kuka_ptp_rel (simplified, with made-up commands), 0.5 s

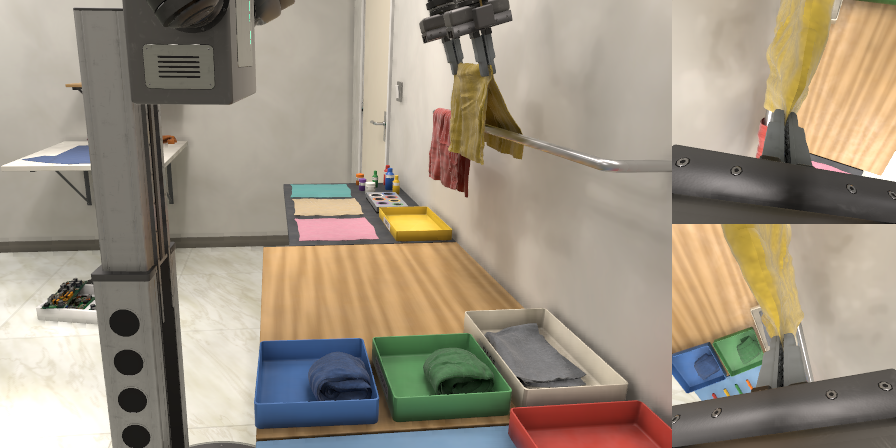R joints 121 7 -112 88 -69 15 78, 600 -64 527, 29 2 -96, 96 6 29, 3. L joints 119 19 -107 98 -71 11 82, 586 123 525, 28 -9 -96, -96 -6 -28, 2. Torso joints 941. Base. Camera 289 -1168 537, 2 96 -28, 100 -2 1

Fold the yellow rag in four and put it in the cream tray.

R: PTP_REL {A1 6.08, A2 3.71, A3 1.98, A4 18.74, A5 0.42, A6 -0.30, A7 18.29}
R: GRIP(0.0)
L: PTP_REL {A1 5.53, A2 -0.23, A3 0.21, A4 13.30, A5 1.76, A6 1.09, A7 9.06}
L: GRIP(0.0)
